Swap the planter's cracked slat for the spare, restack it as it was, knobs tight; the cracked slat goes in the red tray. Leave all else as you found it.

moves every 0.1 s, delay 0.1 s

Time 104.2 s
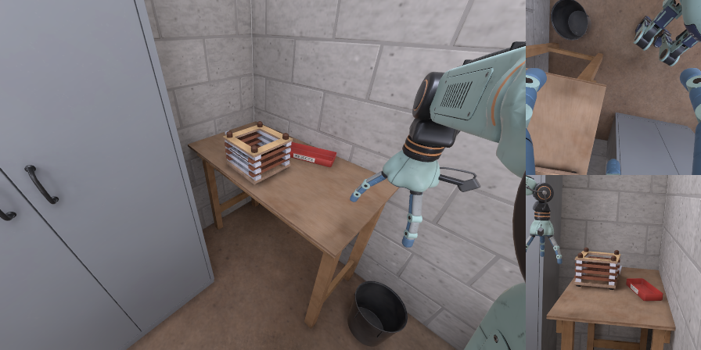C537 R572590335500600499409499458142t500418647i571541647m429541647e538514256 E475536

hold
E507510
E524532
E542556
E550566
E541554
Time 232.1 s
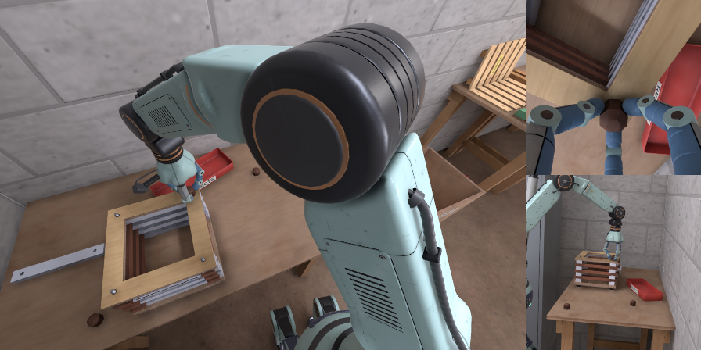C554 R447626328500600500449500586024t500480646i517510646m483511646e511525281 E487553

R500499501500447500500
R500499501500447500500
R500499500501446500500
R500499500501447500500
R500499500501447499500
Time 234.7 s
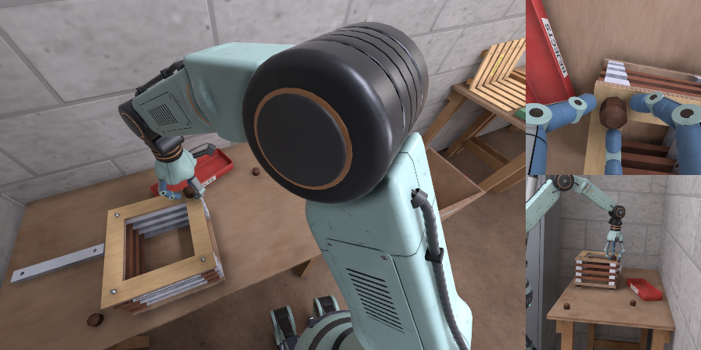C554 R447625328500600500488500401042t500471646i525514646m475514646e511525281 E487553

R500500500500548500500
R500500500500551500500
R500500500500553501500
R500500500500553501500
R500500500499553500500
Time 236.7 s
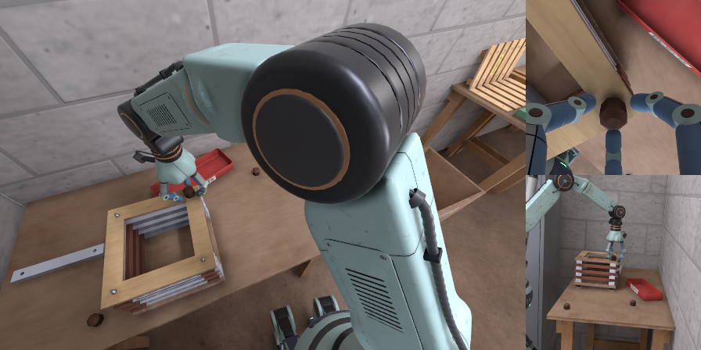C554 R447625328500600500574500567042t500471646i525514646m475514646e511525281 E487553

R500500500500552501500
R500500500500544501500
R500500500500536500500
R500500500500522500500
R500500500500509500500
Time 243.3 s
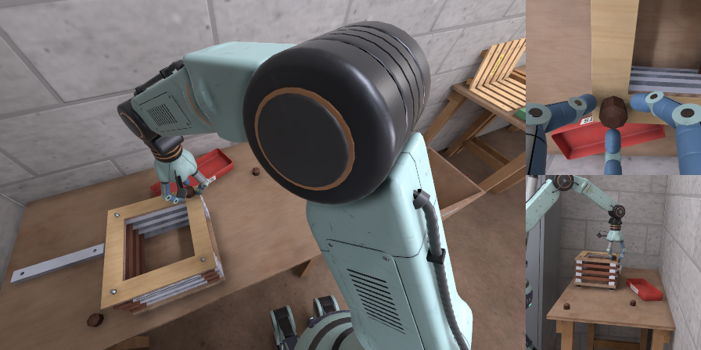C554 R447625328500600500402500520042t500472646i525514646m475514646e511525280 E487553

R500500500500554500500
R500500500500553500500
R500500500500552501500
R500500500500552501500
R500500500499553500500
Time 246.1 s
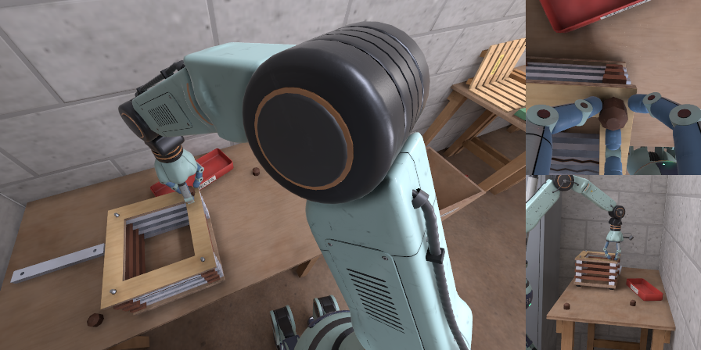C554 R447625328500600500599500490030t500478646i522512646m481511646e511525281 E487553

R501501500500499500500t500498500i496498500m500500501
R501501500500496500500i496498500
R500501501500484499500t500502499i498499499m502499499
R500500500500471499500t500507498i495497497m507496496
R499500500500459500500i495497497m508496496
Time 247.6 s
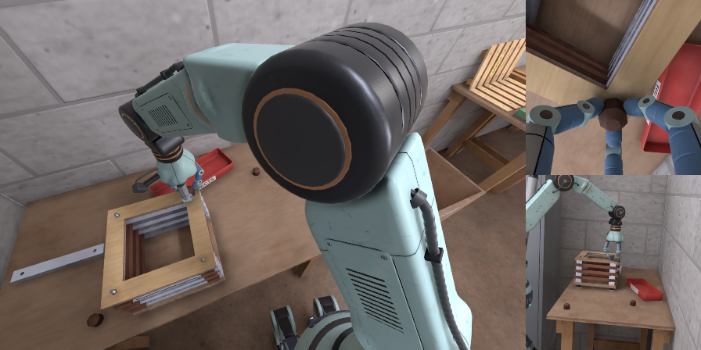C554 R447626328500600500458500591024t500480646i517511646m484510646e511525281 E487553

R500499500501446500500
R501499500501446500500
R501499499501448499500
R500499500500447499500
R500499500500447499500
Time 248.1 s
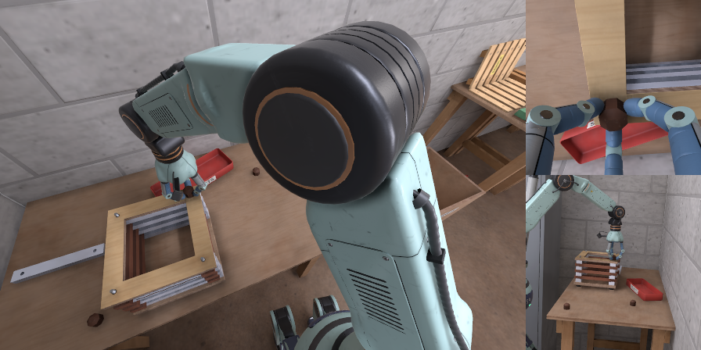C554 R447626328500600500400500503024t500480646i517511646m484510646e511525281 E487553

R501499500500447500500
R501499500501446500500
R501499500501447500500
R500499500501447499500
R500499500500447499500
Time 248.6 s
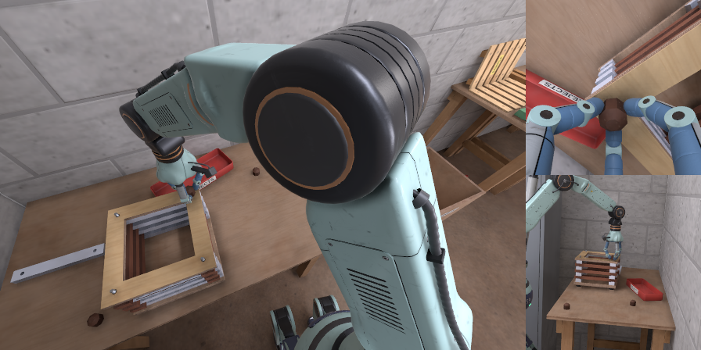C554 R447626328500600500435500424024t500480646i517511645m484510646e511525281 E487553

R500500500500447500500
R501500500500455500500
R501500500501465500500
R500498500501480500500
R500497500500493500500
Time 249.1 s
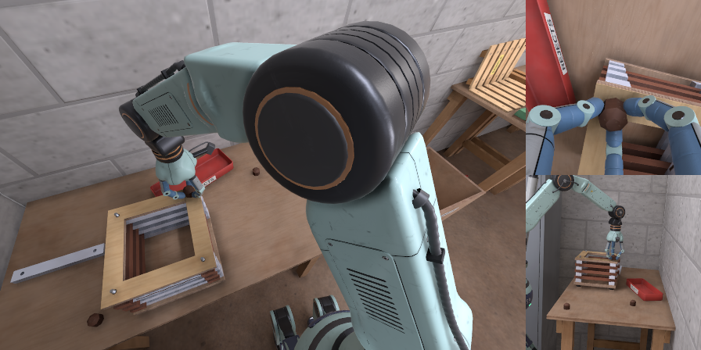C554 R447625328500600500511500401024t500480646i517511645m484510646e511525281 E487553

Rt500508496i492493495m509494495
R500499500t500506498i494494497m507495497
hold
hold
R501491500t500507497i493495497
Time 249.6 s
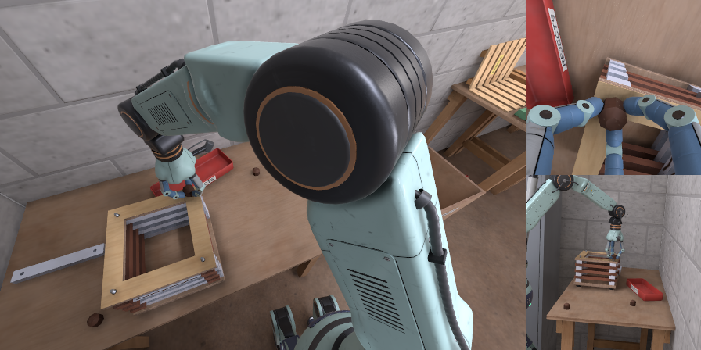C554 R447625328500600500514500401024t500479646i518510646m484510646e511525280 E487553

R502481502500502500500
R506478510500512500500
R512482518500523500500
R515489523500531500500
R516498525500536500500t500508497i491495496m507495496
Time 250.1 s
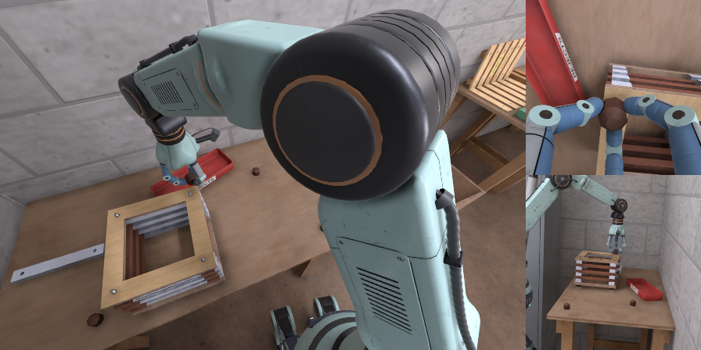C554 R451616333499600500490500401024t500479646i518510646m484510646e514523280 E487553

R516508524499538500500t500509496i490494495m508494495
R515517523499538500500t501510496i489493495m510493495
R514525523500538500500t501510495i488493494
R514529522501538500500
R514532521500538500500
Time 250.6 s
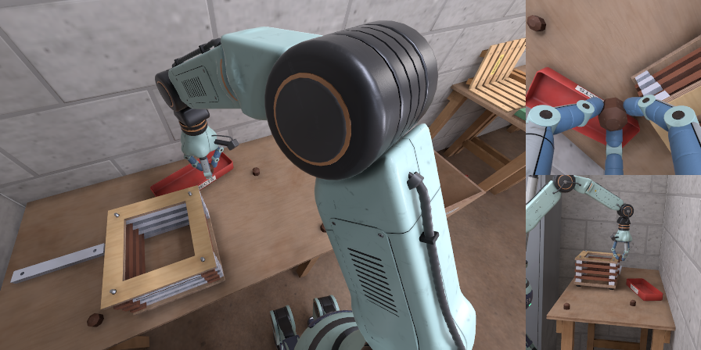C554 R459624346500600500427500432024t500480646i517510646m484510646e515527287 E487553

R514532521500539500500t501510496m510492495
R514532521500539500500
R513532521501538500500
R513533521501538500500
R514532521500538500500
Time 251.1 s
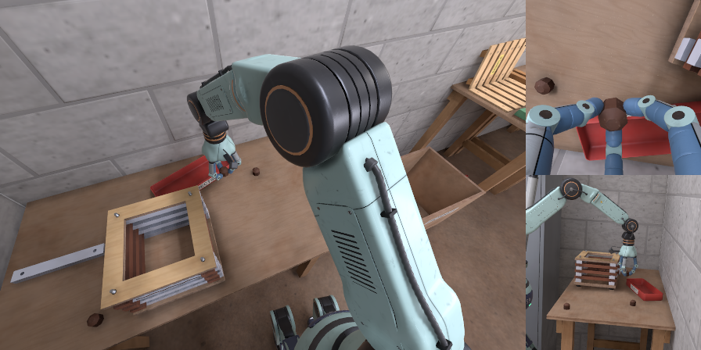C554 R468643359500600500400500506024t500480646i517511645m484510646e513537298 E487553

R514532521500538501500
R513532520500536501500
R510534516501529500500
R507535511501520500500
R503527506500510500500
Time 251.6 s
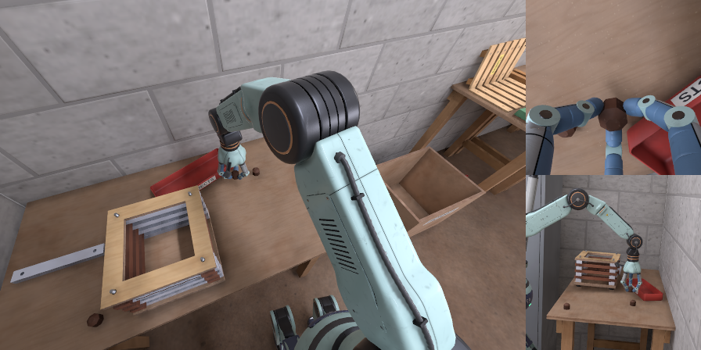C554 R473660368500600500418500557024t500480646i517511645m484510646e513546306 E487553

R501519502t501508497i491493496m508494496
R500512499t501507497i493495497m505495497
R500508499t501507497
R500505500t501507497
Rt501507497
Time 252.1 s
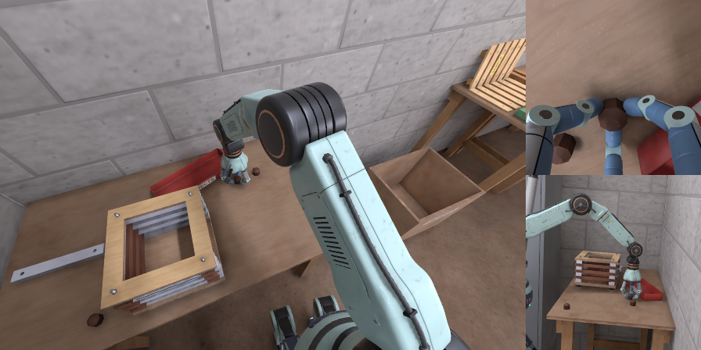C554 R474668369500600500421500562024t500480646i517511646m483510646e511552310 E487553

hold
hold
R500499500t500504499i496497499m503498499
R500498500t500501500i500499500m501500500
Rt500498500i502501500m498501500
R500499499t500496500i503502500m496502500
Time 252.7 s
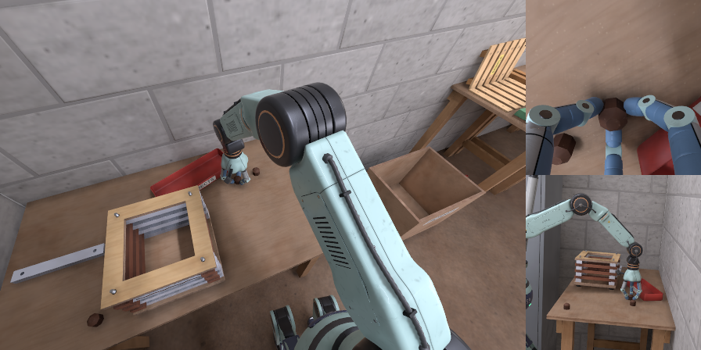C554 R474668369500600500421500562026t500479646i518511646m483510646e511552310 E487553

R500499500t500489500i509505500m489506500
R499497500t500477500i520511500m479512500
R500489500t500477500i520511500m479512500
R500480499t500484500
R498470496500503500500
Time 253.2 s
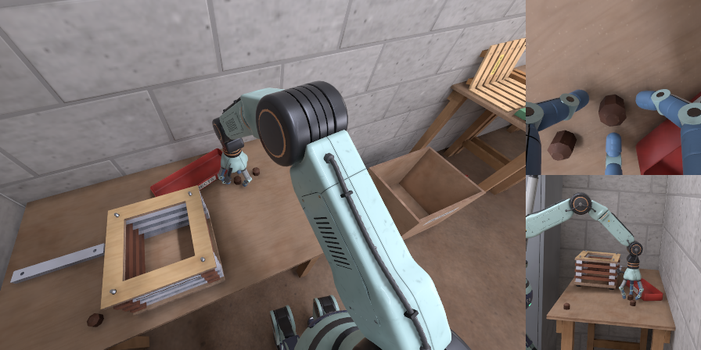C554 R474666369500600500421500562065t500458647i534520647m466520647e512551309 E487553

R494464491500508500500i503502500m497501500
R491464486500513500500
R489466482500516500500
R487467480500517500500
R487467480499518500500i501500500
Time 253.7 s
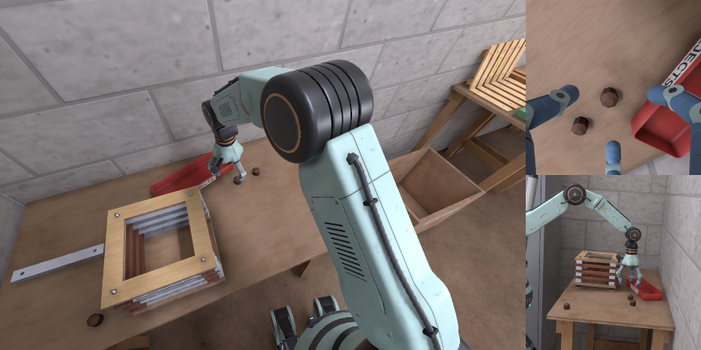C554 R470648363500600501433500575080t500452647i541524646m459524646e513540301 E487553

R487468479499518500500
R487467480500518500500
R487467480500518500500
R487467480499518501500
R487467480499518501500
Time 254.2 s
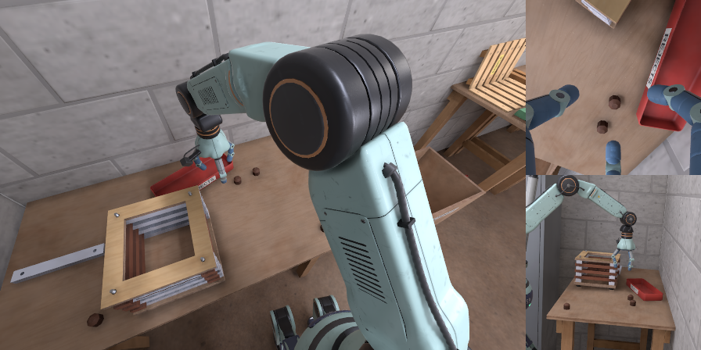C554 R462628351500600501466499594080t500452647i541524646m459524646e515528289 E487553

R487468480499518500500
R486469479500518500500
R486472479500518500500
R485476476499518500500
R484483475499518500500
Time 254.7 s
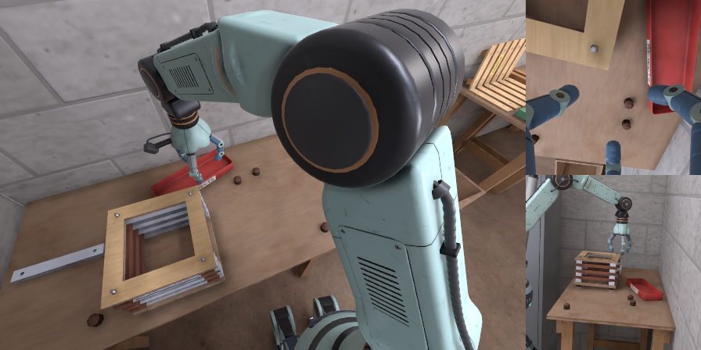C554 R456612340500600501496499600080t500452647i541524646m459524646e516524282 E487553

R484496476500518500500
R486509479500518500500
R490519486499516501500
R494524492499514501500
R498521497500511500500
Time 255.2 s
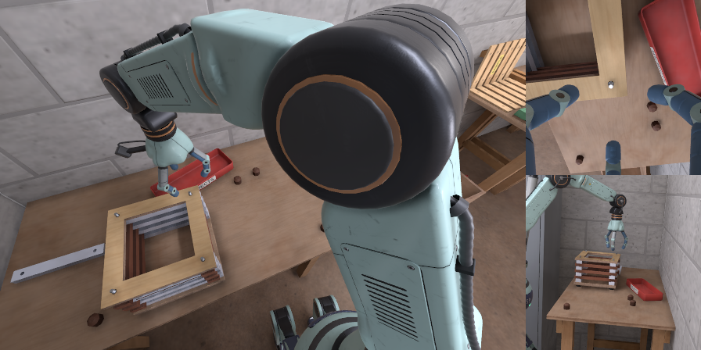C554 R448612329500600500530500596080t500452647i542524646m459524646e514522278 E487553

R499515499500508500500
R500508500
R500504500500502500500
R500502500500501500500
hold
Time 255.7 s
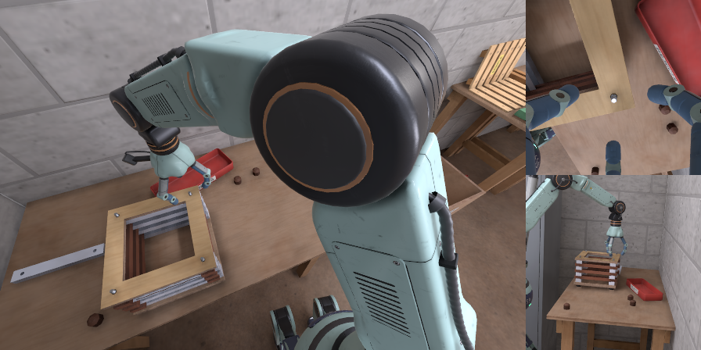C554 R447619328501600500542500591080t500452647i542524646m459524646e512524279 E487553

hold
R500507500t500506500i495497500m505497500
R500514501t500512500i490494500m510494500
R500519501t500512500i490494500m510494500
R500521500t500512500i490494500m510494500
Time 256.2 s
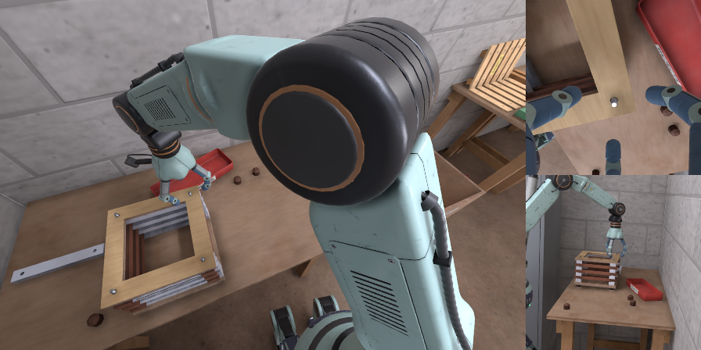C554 R447622328500600500542500591071t500457647i538522646m462522647e512525280 E487553

R500518500t500512500i490494500m510494500
R500515500t500502500i498499500m501499500
R501508500t500511496i487492495m514492495
Rt500526488i469482483m531482483
Rt500539478i456474466m544474466
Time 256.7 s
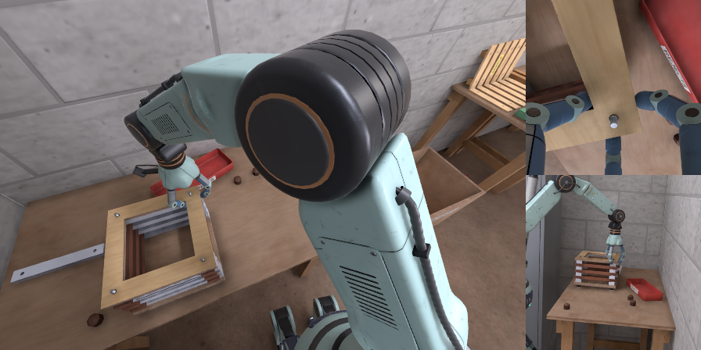C554 R447631328501600500542500591049t500468647i528517646m472516646e509527282 E487553

R500500500t500539476i456474464m545474463
Ri457474465m544474465
Rt500538477m543474465
Rt500537478
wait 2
R500499501498500501500
R500498501497500502500
R500498501496500502500
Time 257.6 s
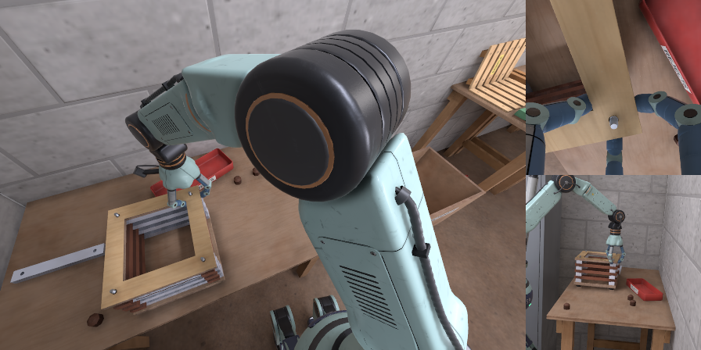C554 R447631328500600498542502591044t500471645i526516645m475516645e510527282 E487553

R500497500496500502500
R500496500496500502500i458473466m542472466
R500494500496500502500
R501490500
R501486500
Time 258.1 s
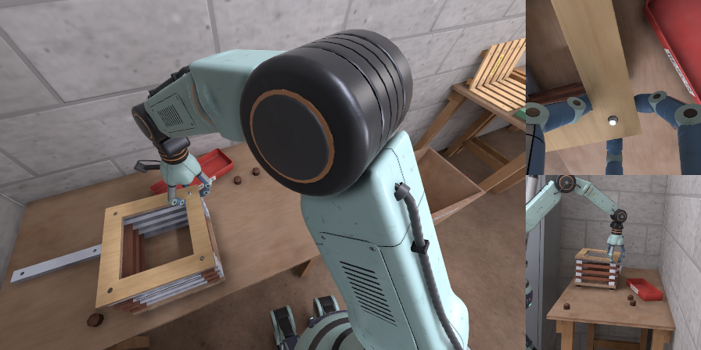C554 R447629328497600493542508591044t500471645i526516645m475516645e511527283 E487553

R500483500
R500480500
R500481500500500500500
R500483500501500499500
R500489499
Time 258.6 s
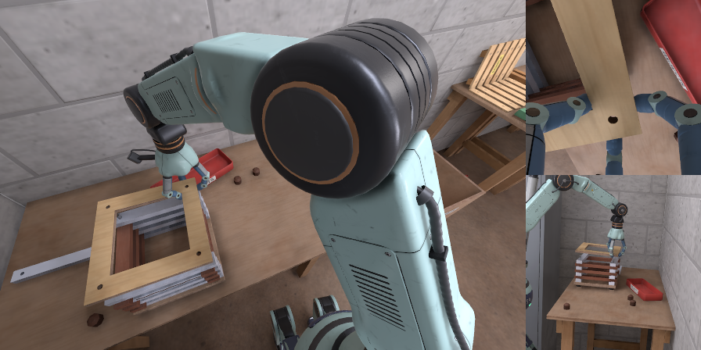C554 R447620328497600494542507591044t500470645i526516645m475516645e513525281 E487553

R500494499m541471466
hold
R500499500
Ri459472467
hold
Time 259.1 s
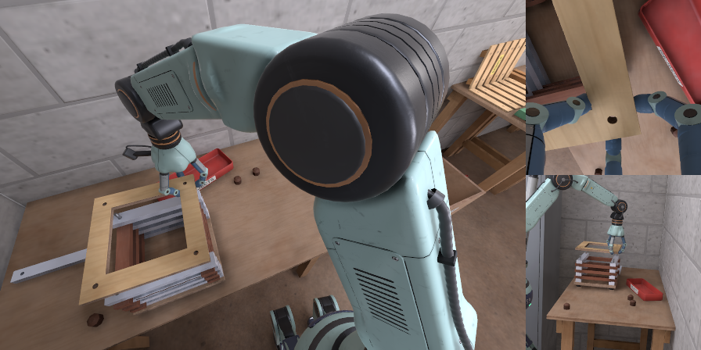C554 R447617328498600495542506591044t500470645i525515645m474515645e513524280 E487553

R502499501
R509498504
R518496509499499501500
R530495515
R539494519
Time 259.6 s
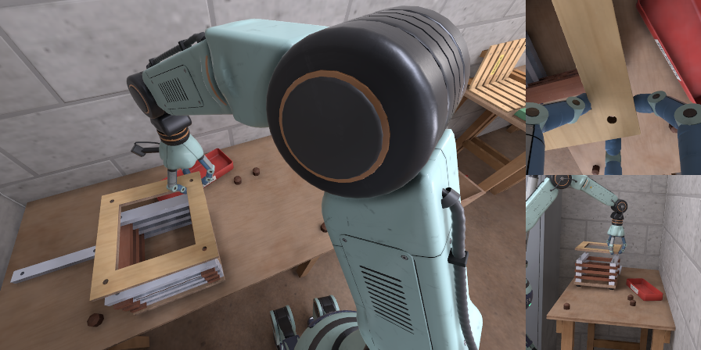C554 R453616331498600495541506591044t500470646i525515645m474515645e516523280 E487553

R544495521499500500500
R546495522
R547497522
R548498523500499499500t500539477i460473468
R547499523
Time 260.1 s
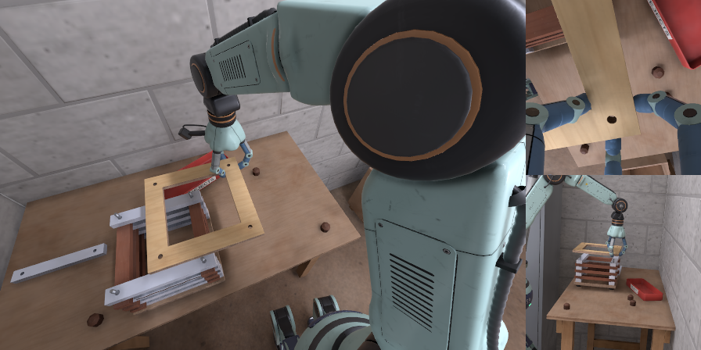C554 R478615343497600495541506591044t500470646i525515645m474515645e526519281 E487553

R547500523
R546501522
R545505522500499500500
R541516520
R535529517
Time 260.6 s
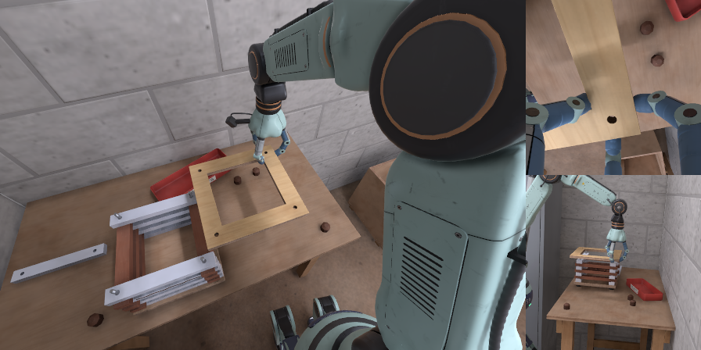C554 R503616355497600496539505592044t500470646i525515645m474515645e534518283 E487553

R523541512499499499500
R511547506
R503550502
R500552500500500500500i461472469m541472467
R500550500
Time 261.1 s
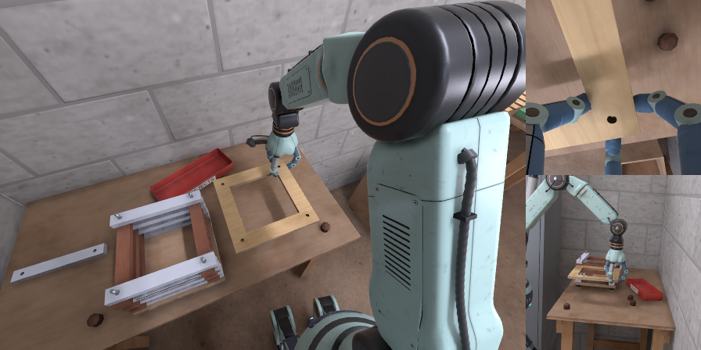C554 R512641360499600495538505592044t500470646i525515645m474515645e534525294 E487553

R500549500500499500500
R500543500
R499535499
R500524499
R500516500
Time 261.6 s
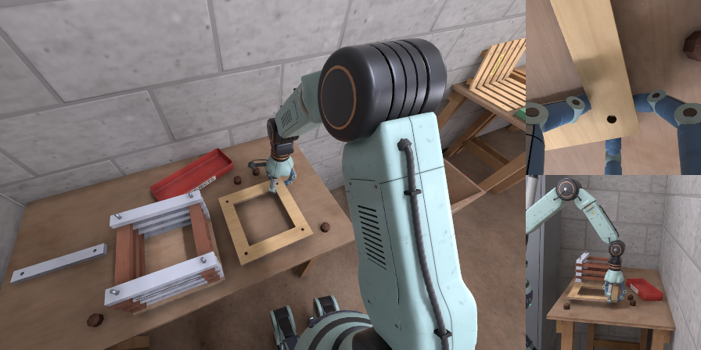C554 R512665359499600496538504593044t500469646i526514645m475515645e530537306 E487553

R500510500
R500507500
R500503500
hold
hold
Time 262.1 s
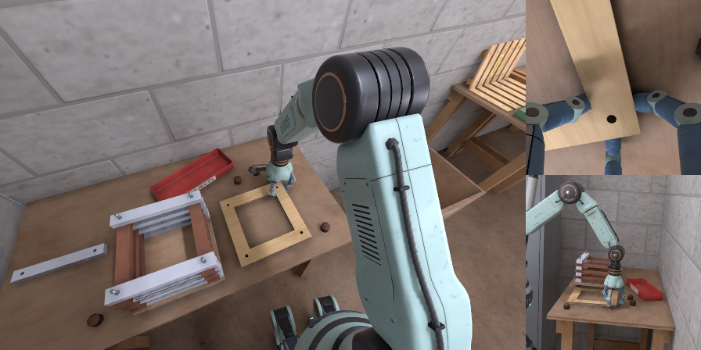C554 R512669360499600496538504593044t500469646i526514645m475515645e530539308 E487553

R500500500500500500500t500522491i478484489m523483488
R500499500t500499500i499500500m501500500
Rt500498500i501501500m498501500
R500497500t500497500i503502500m497502500
R500488499500500500500t500491500i509505501m491506501
R499478499502500500500t500484500i515509501m484509501
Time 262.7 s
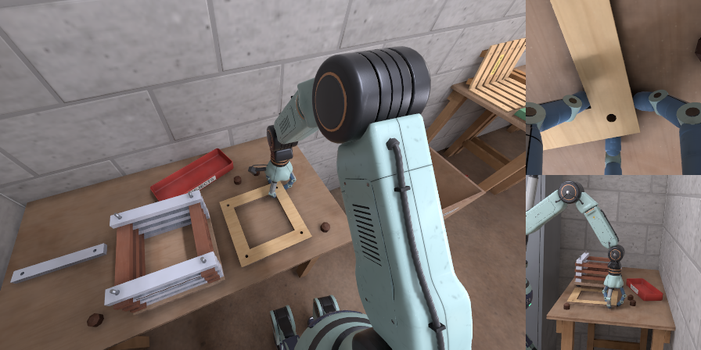C554 R512668359499600497538503593051t500465646i529516645m472516645e530538306 E487553

R493469496502498500500t500487500i513508501m487508501
R485463493502496499500t500493500i507505500m493504500
R474463488501493499500t500499500
R466465485500491500500
R463465484500490500500
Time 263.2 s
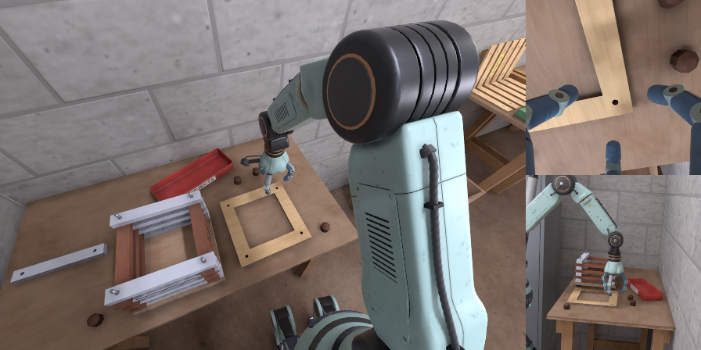C554 R505652357500600500532500595080t500451646i541524646m459524647e529529297 E487553

R462464484500490500500
R463465483499490500500
R463466483499490500500
R463467484500490500500
R461468484500490501500
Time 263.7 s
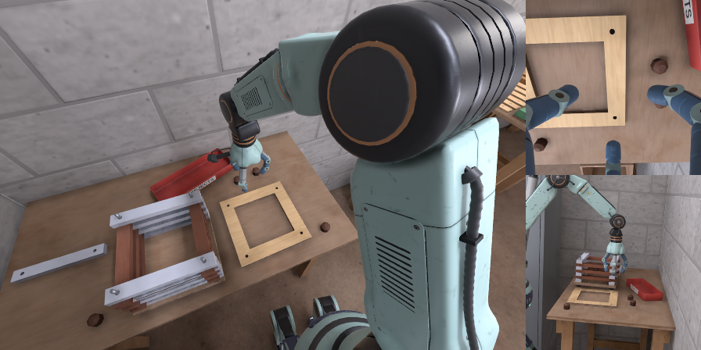C554 R483631347501600500512499599080t500452646i541524646m459524646e525522284 E487553

R458471482499489501500
R456477481499489500500
R454484480500490500500
R453490479500490500500
R452494479499489500500
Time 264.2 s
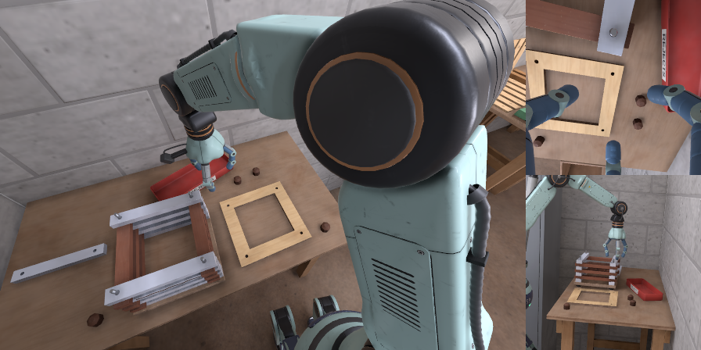C554 R461619338501600501494499600080t500452646i541524646m459524646e519522281 E487553

R451498479499489501500
R450500479500490501500
R451501479500490501500
R456504480500490501500
R462507483500491501500
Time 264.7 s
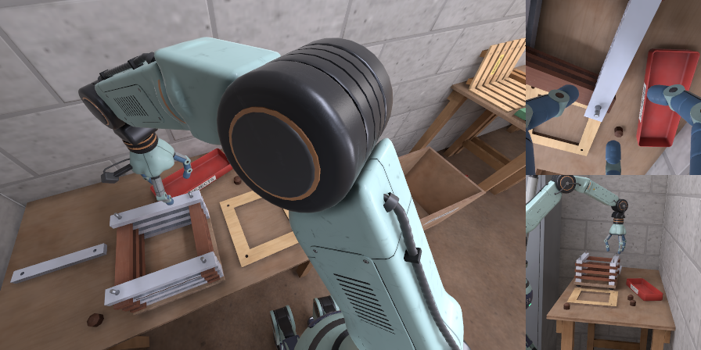C554 R435617326501600500474500597080t500452646i541524646m459524646e505529280 E487553

R478511491500495500500
R493515498500498500500
R500512500
R501507500
hold
